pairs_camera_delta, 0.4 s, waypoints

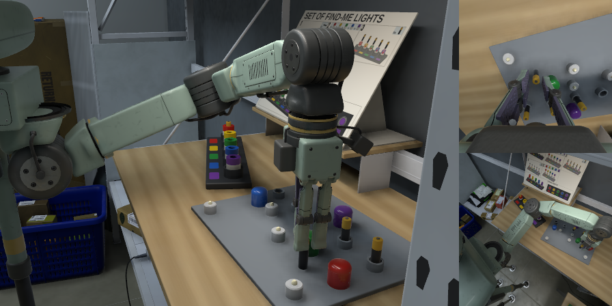R 109 111 610, 0 94 33, -19 -32 93, 25. Base. Camera 376, -1 -94 -33

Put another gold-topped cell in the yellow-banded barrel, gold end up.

position x=+0 y=+5 z=+2 | base forward=+0 left=+0 turn_left=+0.0
